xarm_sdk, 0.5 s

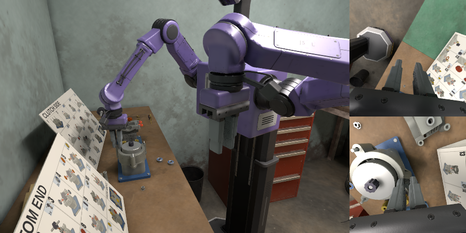R 514 -179 123, -1 0 -100, 88 -48 -1, 13. L 420 330 317, 0 0 -100, 100 7 0, 26. Base. Camera 718 639 534, -48 -81 -34, -86 51 -1
right.set_servo_cartesian([514.2, -179.0, 123.3, -179.6, 0.0, 61.3])
right.set_gripper_position(115)
left.set_servo_cartesian([420.0, 330.1, 317.5, 180.0, 0.0, 94.3])
left.set_gripper_position(232)
base.move(0.0, 0.0, 0.0)

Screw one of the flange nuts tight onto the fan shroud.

right.set_servo_cartesian([516.3, -179.9, 123.1, -179.6, 0.0, 61.3])
right.set_gripper_position(250)
left.set_servo_cartesian([420.7, 329.4, 317.4, 180.0, 0.0, 94.3])
